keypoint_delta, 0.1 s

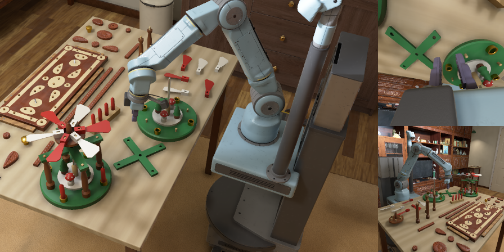R -105 1058 1132, -12 99 -1, -10 0 99, 27. Base. Camera 1163, 5 69 72, 100 -8 0

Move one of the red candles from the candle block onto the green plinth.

R446494529523502499508502496
